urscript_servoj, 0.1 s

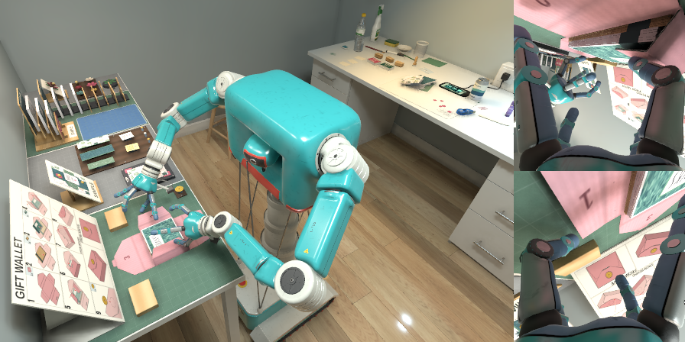R joints 32 48 -43 119 26 -64 40, 505 -192 53, 68 27 -68, 61 30 73, 68, tips 0 -41 123, 96 0 109, 0 41 124, -94 0 111. L joints 58 40 -82 117 0 -34 38, 423 -31 70, 48 -77 -41, 25 57 -78, 90, tips 0 52 123, 90 0 114, 0 -52 123, -93 0 111. Torso joints 421. Base. Camera 587 664 881, -43 -62 -66, -82 57 0
servoj([0.5644, 0.8453, -0.7511, 2.0849, 0.4592, -1.1166, 0.7047]) # right
rq_move(117) # right
set_thumb([0.000, -0.041, 0.123]) # right
set_index([0.096, 0.000, 0.109]) # right
set_middle([0.000, 0.041, 0.124]) # right
set_ring([-0.094, 0.000, 0.111]) # right
servoj([1.0152, 0.7016, -1.4327, 2.0419, 0.0044, -0.5946, 0.6585]) # left
rq_move(72) # left
set_thumb([0.000, 0.052, 0.123]) # left
set_index([0.090, 0.000, 0.114]) # left
set_middle([0.000, -0.052, 0.123]) # left
set_ring([-0.093, 0.000, 0.111]) # left
set_torso([0.421])
set_base([0.000, 0.000, 0.0000])

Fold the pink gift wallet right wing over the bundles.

servoj([0.5535, 0.8372, -0.7567, 2.0714, 0.4441, -1.1010, 0.7027]) # right
rq_move(114) # right
set_thumb([0.000, -0.042, 0.123]) # right
set_ring([-0.096, 0.000, 0.108]) # right
servoj([1.0064, 0.7005, -1.4311, 2.0329, 0.0016, -0.5856, 0.6631]) # left
rq_move(53) # left
set_thumb([0.000, 0.061, 0.122]) # left
set_index([0.094, 0.000, 0.110]) # left
set_ring([-0.096, 0.000, 0.108]) # left
set_base([0.000, 0.000, -0.0003])
